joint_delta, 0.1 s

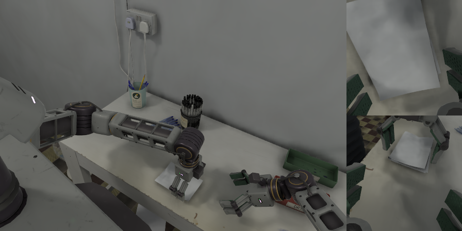R joints 85 58 -104 95 -38 61 -87, 523 -152 68, -22 76 -61, 97 23 -6, 112. L joints 62 23 -76 105 -122 98 -10, 490 -15 27, 13 2 -99, 99 6 13, 112. Torso joints 312. Camera 30 -288 770, 61 47 -63, 63 -77 4

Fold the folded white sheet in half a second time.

L492504494499491487499500
